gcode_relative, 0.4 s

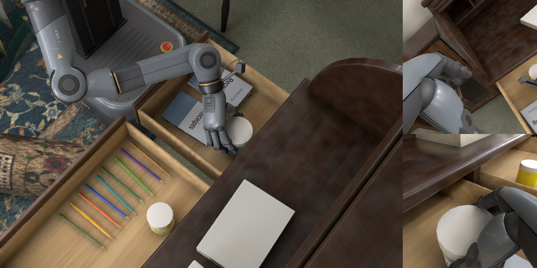R 668 -159 66, 54 19 -82, 34 -94 1, 73, tips 18 3 125, 28 92 125, 6 92 125, -16 90 121. L 507 25 440, 0 0 -100, -100 0 0, 96, tips 17 13 122, 29 -106 123, 6 -107 125, -18 -107 121. Camera 992 -674 1417, -27 31 -91, 77 64 -1

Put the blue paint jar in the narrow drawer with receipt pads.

T1 G91 G1 X-0.7 Y0.0 Z0.2 A0.0 B0.0 C0.0 S75.1
T1 M100 (thumb) -2.7 -40.9 4.1
T1 M100 (index) 1.1 20.0 -0.7
T1 M100 (middle) 1.0 19.9 2.8
T1 M100 (ring) 0.1 2.2 0.0
T2 G91 G1 X0.0 Y0.4 Z0.0
